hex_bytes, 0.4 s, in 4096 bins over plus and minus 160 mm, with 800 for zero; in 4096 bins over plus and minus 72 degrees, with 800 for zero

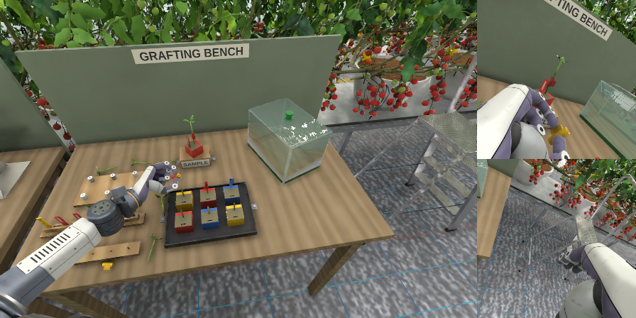R 588 252 118, 0 100 0, 26 0 97, 96, tips 15 -12 123, 21 106 124, 4 106 125, -13 107 122, -28 104 102. L -189 533 456, 87 35 34, 28 23 -93, 5, tips 18 -32 107, 18 -60 108, 6 -44 66, -10 -42 59, -21 -41 53. Base. Head 15 45. Camera 664, 0 71 71, 100 0 0

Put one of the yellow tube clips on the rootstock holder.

80080080080080080000080080080080080080080080080080080080080080080077189984E8CD8FA705FFF80181780C7F67F38048008028047FC81080A7FE8007FE800800800800800
